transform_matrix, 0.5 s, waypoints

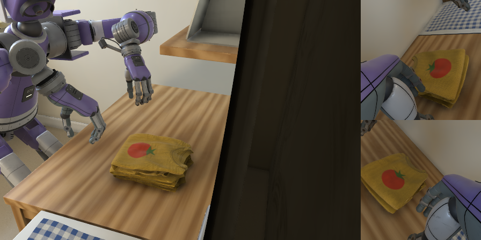R 460 -212 192, -13 -1 -99, 87 48 -12, 40, tips 15 20 125, 21 74 126, 4 74 126, -13 75 121. L 451 61 173, -4 -5 -100, -85 53 1, 41, tips 15 -19 124, 21 -75 125, 4 -74 125, -12 -75 122. Base. Camera 921 -706 592, -32 81 -49, 92 39 3
right matrix: -0.473 0.872 -0.128 0.460 0.880 0.475 -0.014 -0.212 0.049 -0.119 -0.992 0.192; gripper: 0.040; thumb: 0.015 0.020 0.125; index: 0.021 0.074 0.126; middle: 0.004 0.074 0.126; ring: -0.013 0.075 0.121
left matrix: -0.531 -0.846 -0.043 0.451 -0.844 0.533 -0.051 0.061 0.067 0.009 -0.998 0.173; gripper: 0.041; thumb: 0.015 -0.019 0.124; index: 0.021 -0.075 0.125; middle: 0.004 -0.074 0.125; ring: -0.012 -0.075 0.122
base: 0.000 0.000 0.000

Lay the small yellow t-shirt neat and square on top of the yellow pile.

right index: 0.021 0.073 0.126; ring: -0.013 0.074 0.121
left matrix: -0.323 -0.942 -0.088 0.430 -0.945 0.327 -0.028 0.064 0.055 0.074 -0.996 0.185; gripper: 0.040; index: 0.021 -0.074 0.125
